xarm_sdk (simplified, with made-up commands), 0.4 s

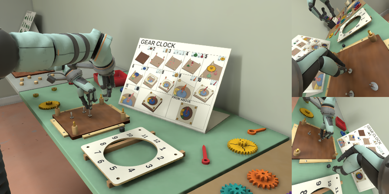R 489 -315 151, 0 0 -100, 68 73 0, 10, tips 13 24 105, 12 55 106, 6 36 62. L 489 -147 57, 6 -7 -100, -54 84 -9, 0, tips 13 -30 104, 14 -43 106, 5 -37 57. Base. Camera 132 -1080 461, 51 78 -36, 83 -55 -2
right.set_servo_cartesian([488.6, -314.8, 150.9, 179.7, -0.1, 137.3])
right.set_gripper_position(101)
right.move_thumb(12.9, 23.6, 104.6)
right.move_index(12.4, 55.3, 105.6)
right.move_middle(5.6, 36.3, 62.4)
left.set_servo_cartesian([489.1, -147.3, 56.5, -174.7, 0.5, -147.4])
left.set_gripper_position(0)
left.move_thumb(12.9, -29.9, 103.8)
left.move_index(14.4, -43.3, 105.6)
left.move_middle(5.3, -36.6, 57.4)
base.move(0.0, 0.0, 0.0)

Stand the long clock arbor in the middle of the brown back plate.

right.set_servo_cartesian([488.4, -314.6, 151.1, 179.8, -0.1, 137.3])
right.move_thumb(13.0, 23.7, 104.6)
right.move_index(12.3, 55.1, 105.6)
right.move_middle(5.5, 36.4, 61.9)
left.set_servo_cartesian([488.9, -147.2, 46.5, -176.5, -1.7, -147.3])
left.move_thumb(14.9, -33.9, 103.8)
left.move_index(14.8, -40.0, 104.8)
left.move_middle(5.3, -36.6, 57.3)
base.move(0.1, 0.0, 0.0)
